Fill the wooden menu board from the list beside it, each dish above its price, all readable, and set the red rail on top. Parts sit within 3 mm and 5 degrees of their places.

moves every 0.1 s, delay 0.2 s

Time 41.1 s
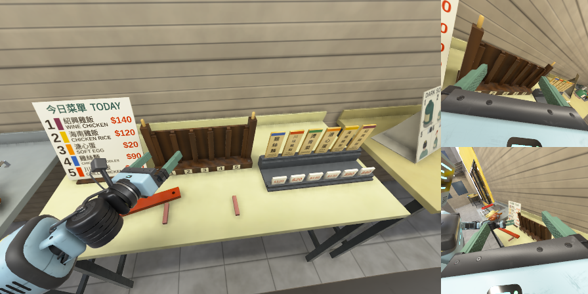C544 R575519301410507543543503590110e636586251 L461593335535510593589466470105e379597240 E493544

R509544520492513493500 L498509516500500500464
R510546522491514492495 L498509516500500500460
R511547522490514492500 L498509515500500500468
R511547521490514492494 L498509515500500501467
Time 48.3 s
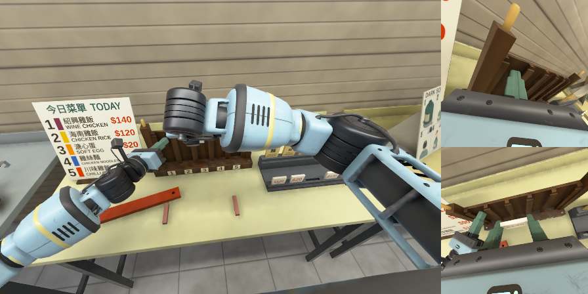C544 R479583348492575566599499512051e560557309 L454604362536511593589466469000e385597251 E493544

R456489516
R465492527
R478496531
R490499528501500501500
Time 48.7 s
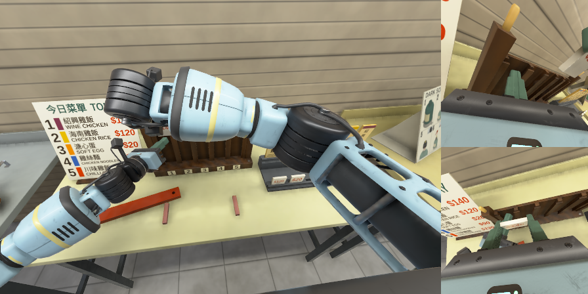C544 R458578351492575566599499512051e538551305 L454603362536510593589466469000e385597251 E493544

R497501520
R499501511
R500500505
hold
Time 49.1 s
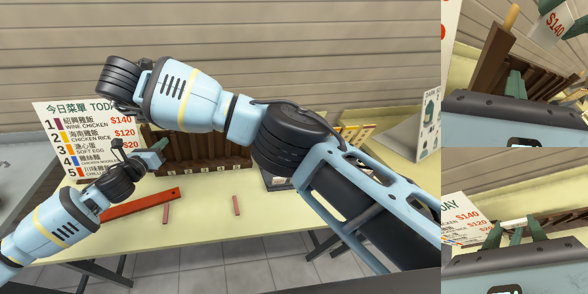C544 R451577362492575566599500512051e528548301 L454604362536511593589466469000e385597251 E493544

hold
hold
hold
R500506500
R500511499
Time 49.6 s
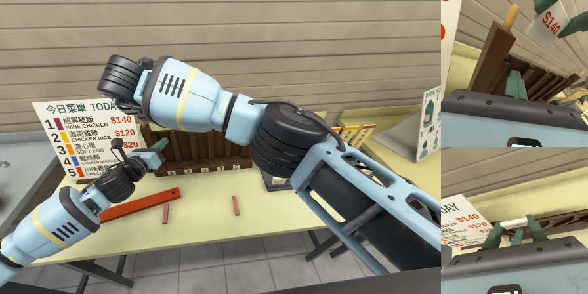C544 R451577363492574566599500512051e528548301 L454604362536511593589466469000e385597251 E493544

R500515499
R500516500501500500500
R500514500
R499508500
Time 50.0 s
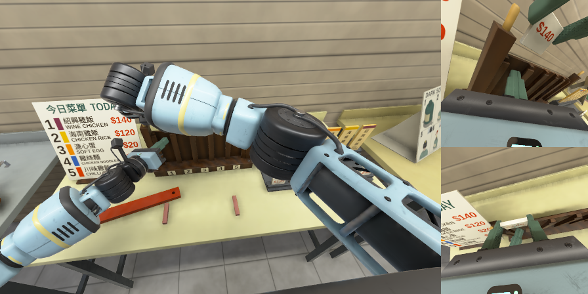C544 R451580363492574566599500512051e528550301 L454604362536511593589466469000e385597251 E493544

R499504500
hold
hold
hold
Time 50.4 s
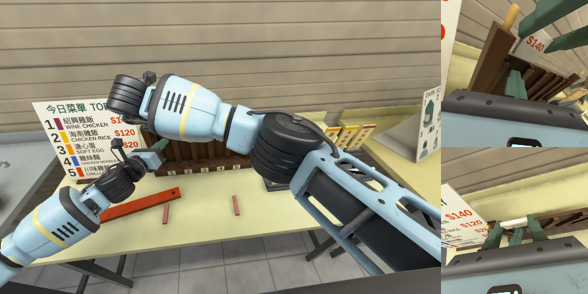C544 R451585363492574567599500512051e528553301 L454604362536511593589466469000e385597251 E493544

hold
R500503499
R500505499
R500507500
R500507501
R500508501
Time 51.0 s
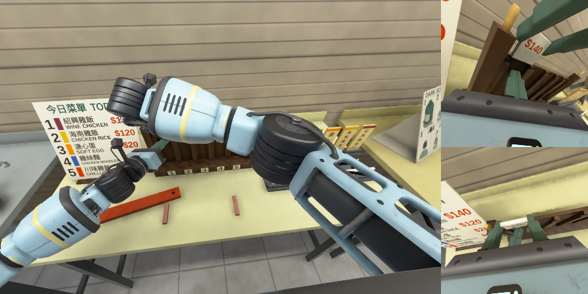C544 R451586362492574567599500512051e529553301 L454604362536511593589466469000e385597251 E493544

R500509500
R500509500
R500508500
hold
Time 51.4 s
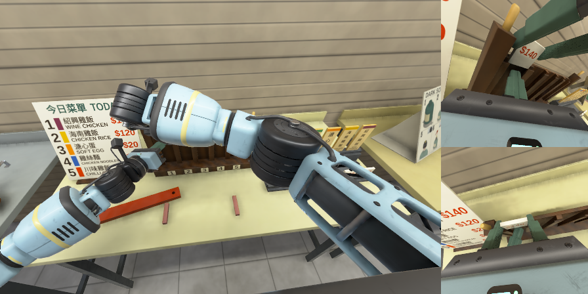C544 R451589363492574567599500512051e529555301 L454604362536511593589466469000e385597251 E493544

hold
R500500500
hold
R500500500500501499510
R500500500499501499505
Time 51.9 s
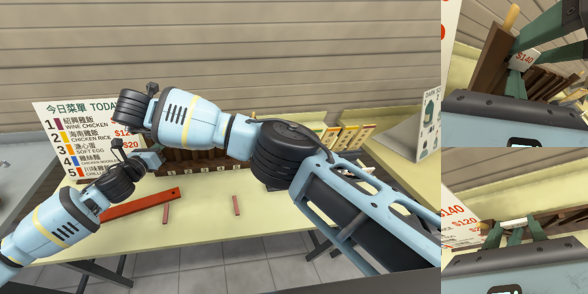C544 R451591363492574567599500512051e529556301 L454604362536510593589466469000e385597251 E493544

hold
hold
R500501500
hold
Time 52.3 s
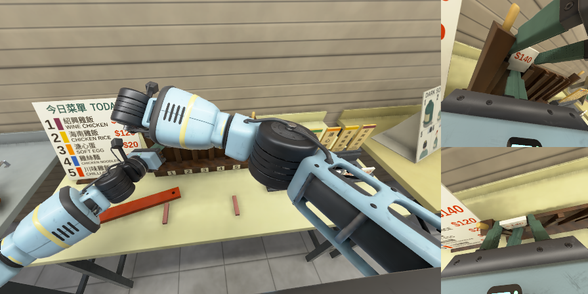C544 R451591363493574566599499511056e528556300 L454604362536511593589466469000e385597251 E493544

hold
hold
hold
R501496495 L500506500497500500500
R502492488 L500514500493500502500
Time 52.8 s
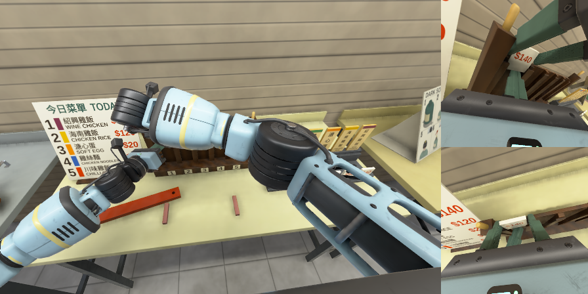C544 R451591363493574566599499511056e528556300 L454604362536511593589466469000e385597251 E493544

R503485477 L500524500489500504500
R507481469 L499531500486500505500
R522489469 L499535500484500506500
R538501475 L499535499483500506500
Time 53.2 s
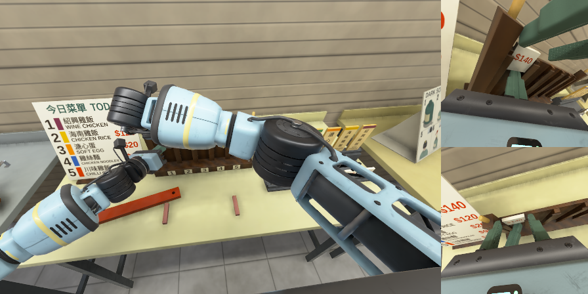C544 R452588357493574567599499511056e531555302 L454609362536520591590466472000e384594253 E493544

R548513485499500500500 L501534499484500506500
R551519492 L500532500485500506500
R552522494 L500525499490500504500
R552522494499500500503 L500517497495500502500
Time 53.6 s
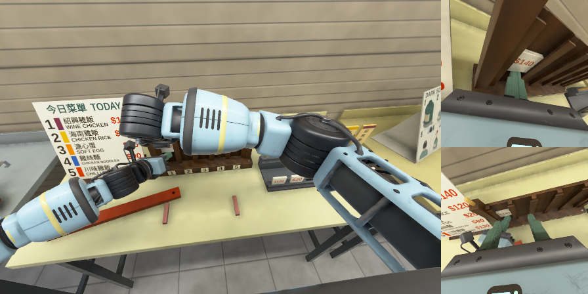C544 R465587347492574567599500512056e547557307 L454624362533544584593468480000e384586260 E493544

R552522494 L501511494
R551521494499500499500 L502502492
R551521494 L502496486
R551521494499500500500 L503492483
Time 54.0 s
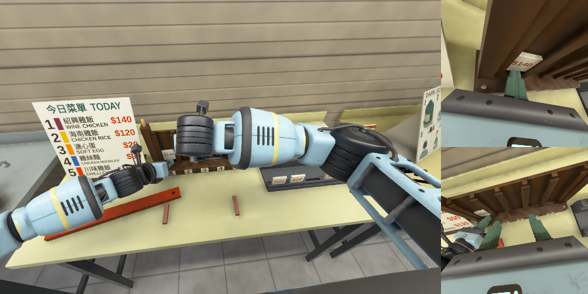C544 R487596345492575566599500512059e569564308 L454632360531553579594470483000e385585262 E494544

R551521494 L508483487504500498500
R551521494e550505481 L514475494509500497500
R551521494499500499500e549502478 L518470500513500495500
R551520494e548501474 L520467506516500494500
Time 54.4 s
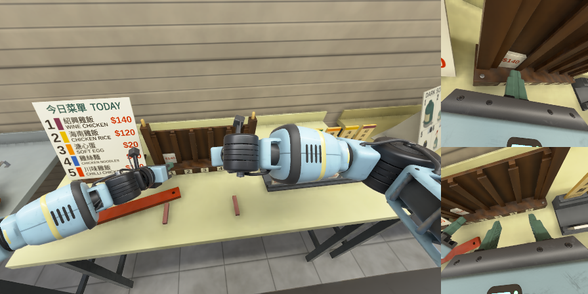C544 R509605342492575566599500512059e591569303 L456628355532551580594470482000e382585259 E493544

R551521494499500500500e547501470 L521466508517500494500
R551521495e545499468 L521467508516500494500
R550520494 L519471507514500494500
R547518494 L515476505512500495500
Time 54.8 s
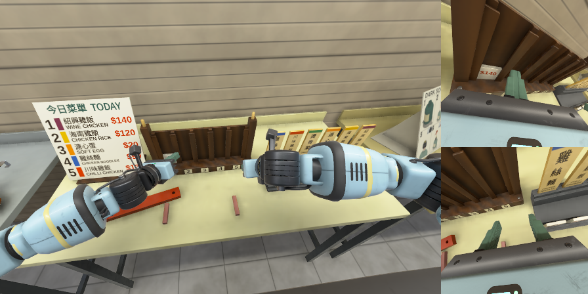C544 R531614340492576565599500512059e612570292 L464615356535530589591467476000e386593257 E493544

R539515495499500500500 L509484503508500497500
R528512497 L505491502504500499500
R518508498 L502496502502500499500
R510504499
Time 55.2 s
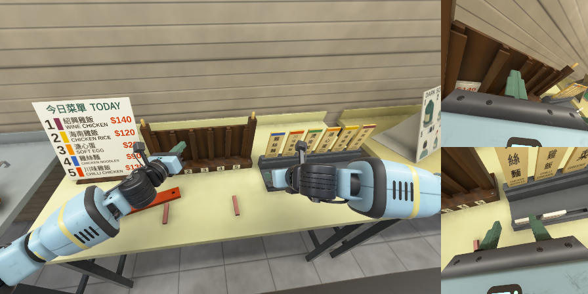C544 R551622338492576564599500512059e628569278 L470605358536512592589465470000e392599257 E493544

R504501500
hold
hold
hold
